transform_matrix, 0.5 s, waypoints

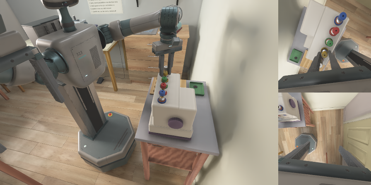R 404 -447 472, 0 0 -100, 0 -100 0, 128. L 548 77 297, -1 0 -100, -70 -71 0, 32. Base. Camera 710 -507 693, -37 66 -66, 90 43 -7
right matrix: 1.000 -0.001 -0.003 0.404 -0.001 -1.000 0.001 -0.447 -0.003 -0.001 -1.000 0.472; gripper: 0.128
left matrix: 0.710 -0.704 -0.006 0.548 -0.704 -0.710 0.000 0.077 -0.004 0.004 -1.000 0.297; gripper: 0.032
base: 0.000 0.000 0.000

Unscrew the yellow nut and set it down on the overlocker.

left matrix: 0.950 -0.311 -0.007 0.548 -0.311 -0.950 -0.003 0.077 -0.006 0.005 -1.000 0.297; gripper: 0.022
